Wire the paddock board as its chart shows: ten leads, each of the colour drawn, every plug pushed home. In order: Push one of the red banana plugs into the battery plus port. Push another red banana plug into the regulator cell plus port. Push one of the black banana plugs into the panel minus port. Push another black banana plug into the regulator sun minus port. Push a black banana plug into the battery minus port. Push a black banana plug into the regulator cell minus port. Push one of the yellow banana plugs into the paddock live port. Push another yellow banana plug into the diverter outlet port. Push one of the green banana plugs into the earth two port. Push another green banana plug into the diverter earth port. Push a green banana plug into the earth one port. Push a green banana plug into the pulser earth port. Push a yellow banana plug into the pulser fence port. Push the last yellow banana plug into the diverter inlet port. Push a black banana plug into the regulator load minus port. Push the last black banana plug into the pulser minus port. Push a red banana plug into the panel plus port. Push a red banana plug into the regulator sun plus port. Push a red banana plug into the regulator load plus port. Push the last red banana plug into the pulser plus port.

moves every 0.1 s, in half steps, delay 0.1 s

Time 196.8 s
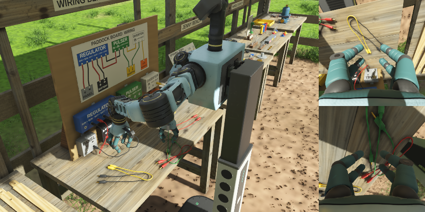C529 R508729563500600500599500486029t519477631i519523631m481523631r481477631e535636624 L451687497495600504428500430035t519526631i519474631m481474631r481526631e493605435

R496546521500494500500t500505500i500495500m500495500r500505500
R498550515500494500500m500496500r500504500
R500548507t500503501i500498501m500498501r500502501
R501540502t500503499i500495499m500495499r500505499
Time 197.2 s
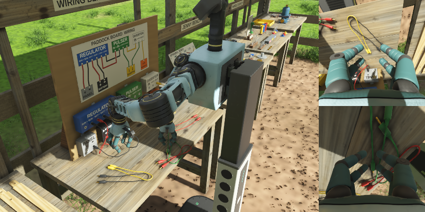C529 R507738566500600500599500489018t519483631i519517631m481517631r481484631e536640623 L451687498495600504428500430035t519526631i519474631m481474631r481526631e493605435

R502532499t500511496i500483494m500484494r500517494
R504520495t500504499i500495499m500495499r500505499
R505510492t500509497i500488495m500488495r500512495
R505506485t500495502i500508503m500508503r500492503
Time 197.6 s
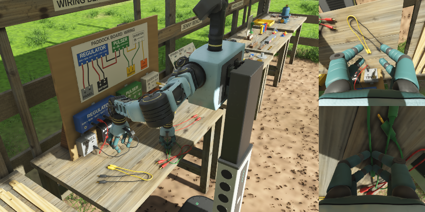C529 R508742565500600500599500489000t519490628i519507628m481506627r481494627e537643621 L451687497495600504428500430035t519526631i519474631m481474631r481526631e493605435

R505504481i500509503r500491503
R503504482t500493503i500510504m500511504r500488504
R502504487t500502501i500499502m500501502r500500502
R501504495m500497501
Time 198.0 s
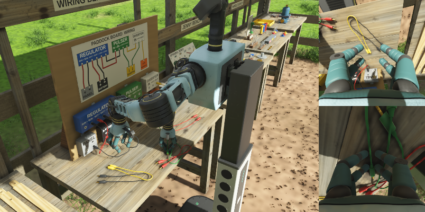C529 R508742562500600500599500489011t519486631i519514631m481515631r481486631e536644618 L451687497495600504428500430035t519526631i519474631m481474631r481526631e493605435

Rt500505500i500495500m500495500r500505500
R503506501t500503499i500494498m500494498r500506498
R503508501t500510495i500484492m500483492r500518492
Rt500516492i500476486m500473486r500527485
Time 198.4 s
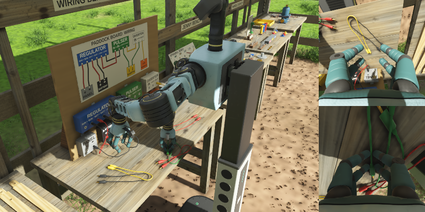C529 R508742562499600500599500489001t519491630i519508630m481512631r481488631e536644618 L451687497495600504428500430035t519526631i519474631m481474631r481526631e493605435

R503508501t500517491i500475485m500471484r500529483
Rr500529484
hold
hold
R501478502502502499500
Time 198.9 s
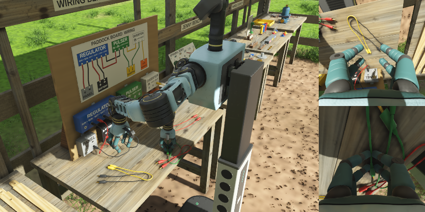C529 R508742562500600500599500489000t519491630i519507630m481511630r481489630e536644618 L451687497495600504428500430035t519526631i519474631m481474631r481526631e493605435

R501446509500508500500
R503416533500522500500t500514493i500479488m500475487r500524487e500446554
R510406568500540500500t500512495i500482491m500478490r500521490
R515414603500556500500t500514493i500479488m500476487r500524487
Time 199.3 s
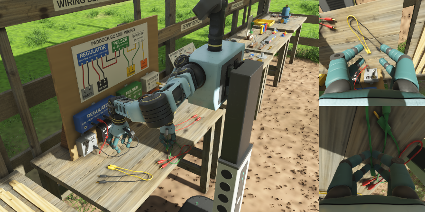C529 R508729569499600500597500474000t519491630i519507630m481512631r481489631e537637626 L451687497495600505428500430035t519526631i519474631m481474631r481526631e493605435

R517428630500568500500t500516492i500477486m500473485r500526485
R518438639500576500500i500476485m500472484r500528484
R519444640500582500500
R517446637500586500500r500527484
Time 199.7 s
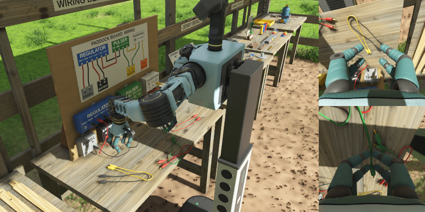C529 R510720589499600499580501440000t519491630i519507630m481512631r481490631e549628645 L451687498495600504428500430035t519526631i519474631m481474631r481526631e493605435

R517448634499588498500
R515448631499590498500
R515448631502592499500e589462547
R512450630502590499500e583462537
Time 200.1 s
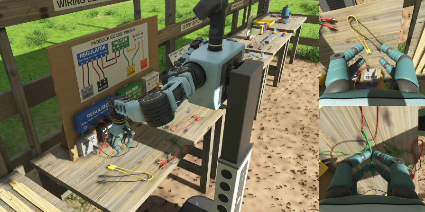C529 R512710615499600500531500405000t519491630i519507630m481512631r481490630e565622656 L451687497495600505428500430035t519526631i519474631m481474631r481526631e493605435

R510448629502590499500e575466528
R507448629500586500500e571472521
R505448630500584500500e563472516
R503448633500580500500
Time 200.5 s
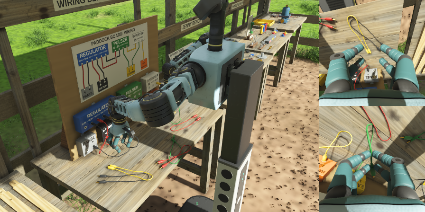C529 R513702634499600500486500401000t519491630i519507630m481512631r481490630e579616661 L451687498495600504428500430035t519526631i519474631m481474631r481526631e493605435

R498448637502576499500t500514493i500479488m500475487r500524487
R482456630502566499500t500512494i500482490m500478489r500521489
R462468616503552501500t500510496i500484492m500481491r500518491
R448484589503534501500t500512494i500482490m500478489r500521489
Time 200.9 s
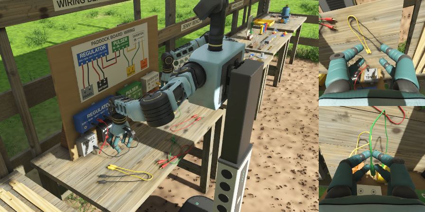C529 R510694657499600500448500415000t519491630i519507630m481512631r481490631e582614661 L451687498495600504428500430035t519526631i519474631m481474631r481526631e493605435

R448496561503518501500t500514493i500479488m500475487r500524487
R463500531t500516492i500477486m500473485r500526485
Ri500476485m500472484r500527484
R497500502t500514493i500479488m500475487r500524487
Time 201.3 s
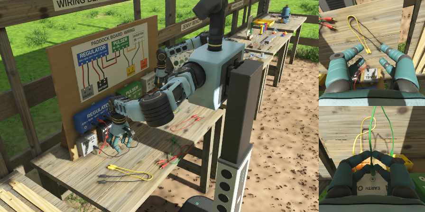C529 R502694665500600501441501419000t519491630i519507630m481512631r481490630e576615660 L451687498495600504428500430035t519526631i519474631m481474631r481526631e493605435

Rt500509497i500487494m500483493r500516493
Rt500506498i500490496m500486495r500513495
Rm500486494
hold
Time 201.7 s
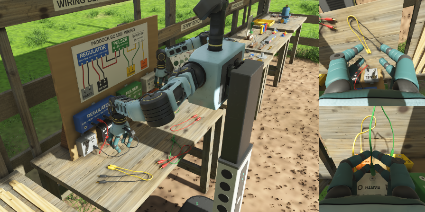C529 R502694665499600501441501419001t519491630i519508630m481512631r481489631e576615660 L451687498495600504428500430035t519526631i519474631m481474631r481526631e493605435

R501500497t500507497i500489495
hold
hold
hold
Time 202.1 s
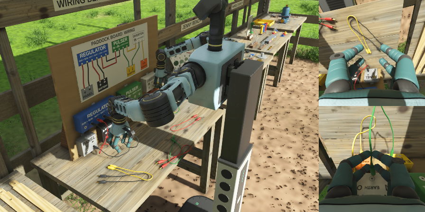C529 R502694665499600502441501419001t519491630i519508630m481512631r481489631e576615660 L451687498495600504428500430035t519526631i519474631m481474631r481526631e493605435

R505500497498500501500
R509500495499502503500i500490495
R508500493502510508500
R506498494506520510500
R504498495508518509500
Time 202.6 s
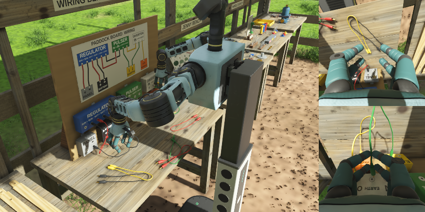C529 R503694664496600503437500422001t519491630i519508630m481512631r481489631e578615661 L451687498495600504428500430035t519526631i519474631m481474631r481526631e493605435

R503498498
R502500499501504502500
hold
hold
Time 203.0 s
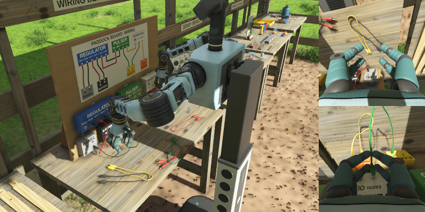C529 R503694663494600505433500426001t519491630i519508630m481512631r481489631e579615661 L451687498495600504428500430035t519526631i519474631m481474631r481526631e493605435

hold
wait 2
R503498501
R504498500
Re500494500
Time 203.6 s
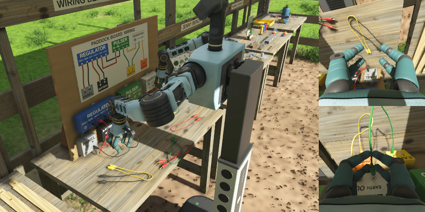C529 R503694664494600505433500426001t519491630i519508630m481512631r481489631e579615661 L451687498495600504428500430035t519526631i519474631m481474631r481526631e493605435

hold
hold
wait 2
R500498500
R498498501503500501500
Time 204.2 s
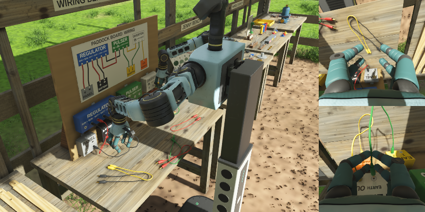C529 R503694663494600505433500426001t519491630i519508630m481512631r481489631e579614661 L451687498495600504428500430035t519526631i519474631m481474631r481526631e493605435

R497498502
R496498505
R494498506
R494498506
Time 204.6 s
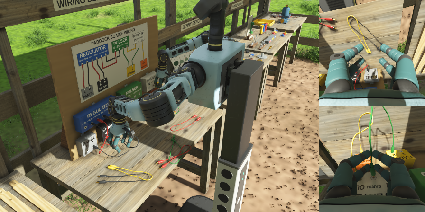C529 R502694664494600506433500426001t519491630i519508630m481512631r481489631e578614661 L451687498495600504428500430035t519526631i519474631m481474631r481526631e493605435

R496500505
hold
R497498502t500509496i500487493m500483492r500516492
Rt500510496i500484492m500480491r500519491
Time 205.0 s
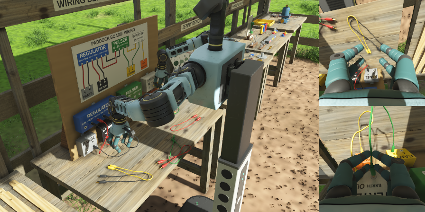C529 R502694665494600506433500426001t519491630i519508630m481512631r481489631e577614660 L451687497495600504428500430035t519526631i519474631m481474631r481526631e493605435

R500500500t500513494i500481489m500477488r500523488
Rt500514493i500479488m500475487r500525487
hold
hold
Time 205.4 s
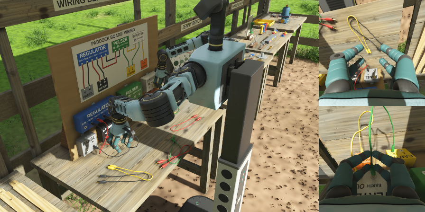C529 R502694665494600506433500426000t519491630i519508630m481512631r481489631e577614660 L451687498495600504428500430035t519526631i519474631m481474631r481526631e493605435

hold
hold
R502498499t500515493i500478487m500474486r500525486
R503498498t500516492i500475486m500472484r500527484
R505500497
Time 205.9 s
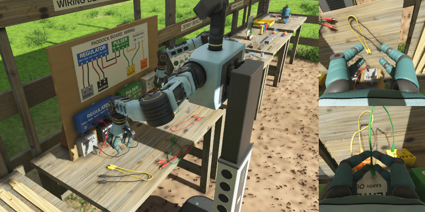C529 R502694664494600506433500426000t519491630i519508630m481511631r481490631e578614661 L451687498495600504428500430035t519526631i519474631m481474631r481526631e493605435

R506502499t500514493i500479488m500476487r500524487
Rt500508497i500487494m500484493r500516493
Rt500506497i500490495m500487494r500512494
hold
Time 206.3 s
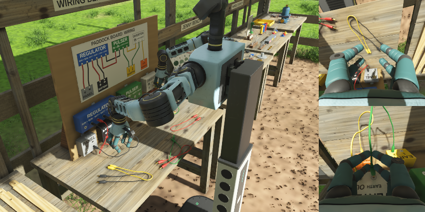C529 R502694664494600506433500426001t519491630i519508630m481512631r481489631e578614661 L451687498495600504428500430035t519526631i519474631m481474631r481526631e493605435

Rr500513494
Rm500486494
Rt500507497r500514494
R500498500498500501500
R498498504
R494498506
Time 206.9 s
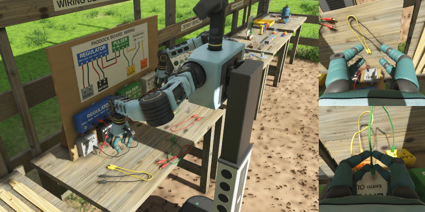C529 R502694665494600505433500425001t519490630i519507630m481512631r481489631e578615661 L451687498495600504428500430035t519526631i519474631m481474631r481526631e493605435

R492500507
R492500507
R492498507
R491498508t500509496i500487493m500483492r500517492
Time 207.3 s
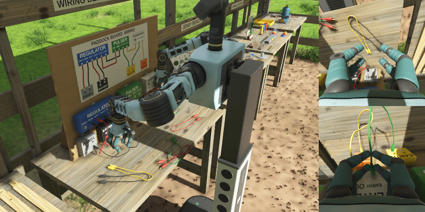C529 R501694666494600505433500426001t519490630i519507630m481512631r481489631e577615660 L451687497495600504428500430035t519526631i519474631m481474631r481526631e493605435

R502500499t500512495i500483491m500479490r500521490
R503500498t500513494i500481490m500477488r500522488
Rm500478489
Rr500522489
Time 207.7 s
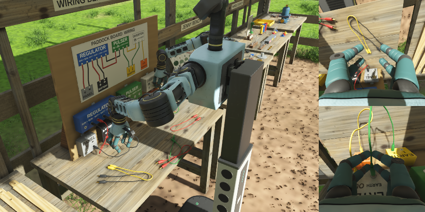C529 R500695666494600505433500426000t519491630i519507630m481512631r481490631e577615660 L451687498495600504428500430035t519526631i519474631m481474631r481526631e493605435

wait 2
Rt500514494i500480489m500476488r500523488
Rt500514493i500479488m500475487r500524487
R502498499t500518491i500474484m500470483r500529483
R498498501t500519490i500473482m500469481r500530481
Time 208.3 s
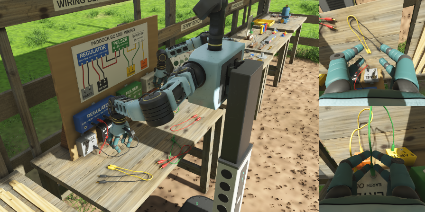C529 R501694666494600505433499426000t519491630i519507630m481511631r481490631e577615660 L451687498495600504428500430035t519526631i519474631m481474631r481526631e493604435

R496500505t500517491i500475484m500472483r500528483
R492500507502500499500t500511495i500483491m500480490r500519490
R489500509t500512495m500479490r500520490
R487500510t500514493i500479488m500476487r500523487
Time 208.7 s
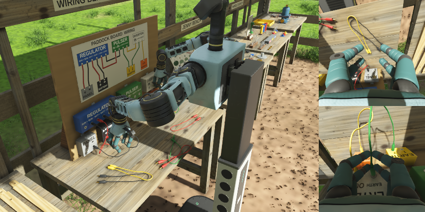C529 R500694666494600505433500426000t519491630i519507630m481511631r481489631e575615660 L451687497495600504428500430035t519526631i519474631m481474631r481526631e493605435

R486500511t500517491i500475484m500472483r500528483
R482500513t500519490i500473482m500469481r500530481
R483500515
Ri500472482r500531481
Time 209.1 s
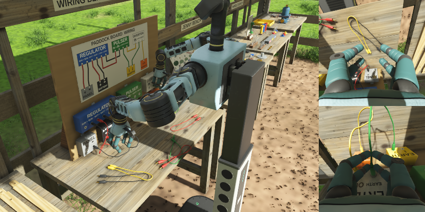C529 R499694667495600505433501426000t519491630i519507630m481511631r481489631e574616659 L452687497495600505428500430035t519526631i519474631m481474631r481526631e493605435

hold
hold
Ri500473482
R492500507500500500500
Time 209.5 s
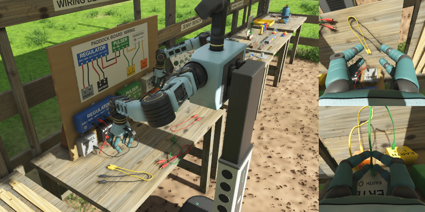C529 R499694667495600505433501426000t519491630i519507630m481511631r481490631e573616659 L452687497495600505428500430035t519526631i519474631m481474631r481526631e493605435

R497498507
R493498509r500530481
R490500511
R485500514
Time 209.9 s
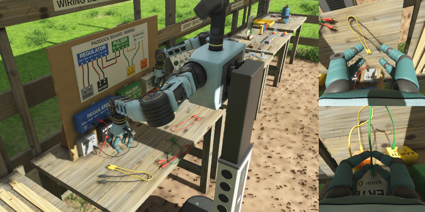C529 R499694667495600505433501426000t519491630i519507630m481511631r481490631e573616659 L452687497495600505428500430035t519526631i519474631m481474631r481526631e493605435

R483500515
R483500515
hold
hold
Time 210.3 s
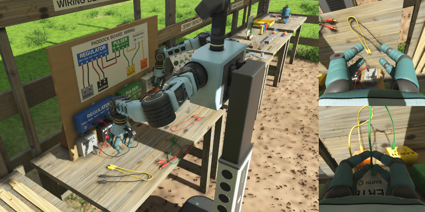C529 R498694667496600505433501426000t519491630i519507630m481511631r481490631e572616659 L452687497495600505428500430035t519526631i519474631m481474631r481526631e493605435

R499500505498500501500i500473483m500470482
R508498498t500512494i500481489m500478488r500522488
R511498496t500500499i500498498m500495497r500505497
R512492493t500491501i500511501m500507500r500492500
R523478484t500489501i500513501m500509500r500490500
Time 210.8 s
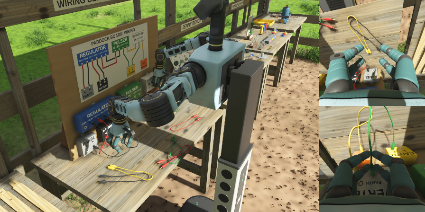C529 R499694667495600504433500426004t519489630i519509630m481513631r481488631e575615660 L451687498495600504428500430035t519526631i519474631m481474631r481526631e493605435

R536462471t500490501i500513501m500509500r500490500
R555462444500510500500t500496501i500506501m500504501r500495501
R564476415499520498500t500494500i500507500m500506500r500494500e546482507
R552506385498534497500t500494500i500506500m500506500r500494500
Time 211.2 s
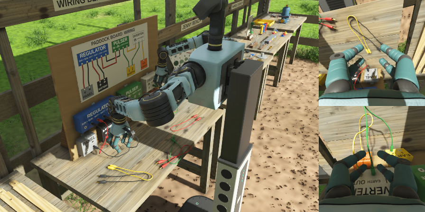C529 R507688659495600505430500429026t519479631i519521631m481521631r481479631e583613661 L451687497495600504428500430035t519526631i519474631m481474631r481526631e493605435

R537536364496544498500
R523556351496552498500t500498500
R516564348495556499500
R515564349495560499500
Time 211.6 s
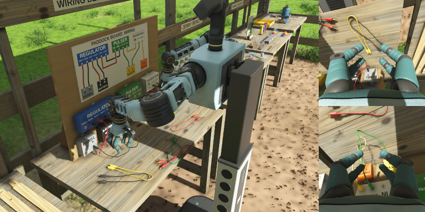C529 R512695638498600505415501448035t519474631i519526631m481526631r481474631e580616661 L451687498495600504428500430035t519526631i519474631m481474631r481526631e493605435

R514564352495562499500
R514562352495562499500e424552471
R515562354495562499500e424558462
R513564355494560501500
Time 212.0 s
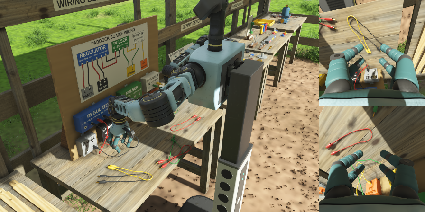C529 R514706613500600503402501482036t519474631i519526631m481526631r481474631e567625656 L451687498495600504428500430035t519526631i519474631m481474631r481526631e493605435

R514564356494556501500
R515566370497548502500
R513566390497538502500
R510566427497526502500
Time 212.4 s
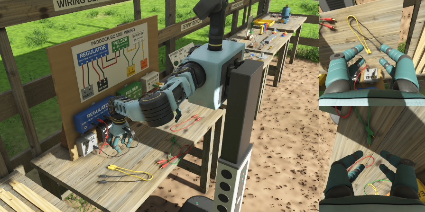C529 R516719586501600501401501516036t519474631i519526631m481526631r481474631e556638646 L451687497495600504428500430035t519526631i519474631m481474631r481526631e493604435

R506562459497516502500
R503544486
R503522498
hold
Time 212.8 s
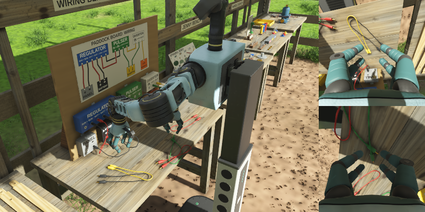C529 R517727581500600500403500523036t519474631i519526631m481526631r481474631e555644641 L451687498495600504428500430035t519526631i519474631m481474631r481526631e493605435

hold
R503500501
hold
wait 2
R501500502
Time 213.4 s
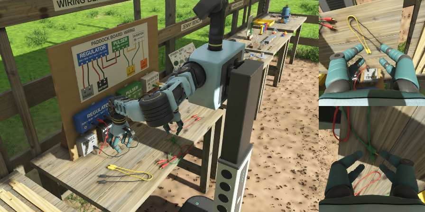C529 R517727581500600500403500523036t519474631i519526631m481526631r481474631e556644641 L451687497495600504428500430035t519526631i519474631m481474631r481526631e493605435

hold
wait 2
R504508511489496502500t500506500i500495500m500494500r500506500e515492517
R508516521475490505500t500502500i500498500m500497500r500502500e537490531
R509526527460484507500t500508498i500488497m500488497r500512497e558488542
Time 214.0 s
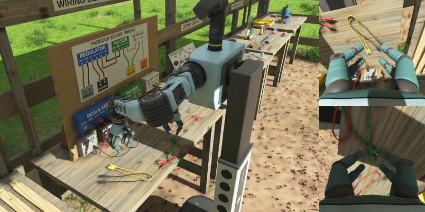C529 R517728583499600494402501521030t519477631i519523631m481523631r481477631e558643643 L451687497495600505428500430035t519526631i519474631m481474631r481526631e493605435

R511532526452480510500t500505500i500496500m500495500r500505500
R508538521454482509500i500497501m500496501
R505542516460486507500t500503501i500498501m500498501r500502501
R501542509474492506500t500501500i500499500m500499500r500501500
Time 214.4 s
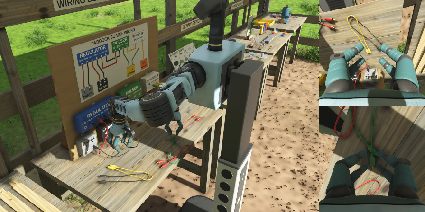C529 R518735586498595468400501510020t519482631i519518631m481517631r481482631e567643648 L451687498495600504428500430035t519526631i519474631m481474631r481526631e493605435

R502540503486496504500t500508497i500488496m500487495r500512496
R501530502t500501500i500498500m500499500r500502500
R503518501t500505498i500492497m500491497r500508497
R503510501t500505498i500493497m500492497r500507497
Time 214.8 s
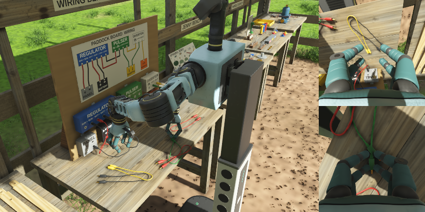C529 R518740586497593462400500508009t519487630i519512629m481512629r481487629e568646647 L451687497495600504428500430035t519526631i519474631m481474631r481526631e493605435

Rt500502502i500499502m500504502r500496502
R503508501t500500502
Rt500500502i500502503
Rt500501499i500498499m500496499r500504499
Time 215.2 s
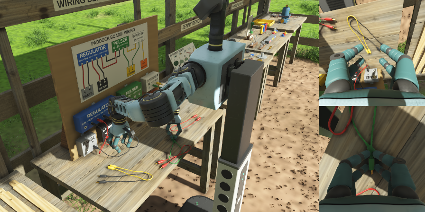C529 R518741586497593463400500508005t519489631i519511631m481513630r481486630e568646647 L451687497495600504428500430035t519526631i519474631m481474631r481526631e493605435

R502508499t500508496i500487494m500486495r500514495
Rt500513492i500478487m500477488r500523488
R504510500t500513492i500479487m500475486r500525487
Rt500506497i500490494m500484492r500517493
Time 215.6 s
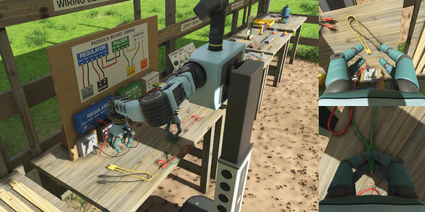C529 R518741586497593463400500508000t519494628i519504627m481511629r481487629e568646647 L451687497495600504428500430035t519526631i519474631m481474631r481526631e493605435

R504508500t500499501i500501500m500494498r500507498
Rt500494502i500507502m500499500r500501500
hold
Rt500499500i500500499m500495499r500506499
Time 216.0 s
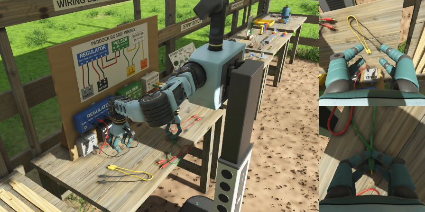C529 R518741586497593463400500508005t519488629i519509629m481511629r481486629e568646647 L451687497495600505428500430035t519526631i519474631m481474631r481526631e493605435

Rt500509496i500487494m500484493r500516494
R508506505500502500500t500516493i500478488m500476488r500525488
R518500515500510500500t500513494
R528498527508516498500t500506497i500490495m500482492r500518492
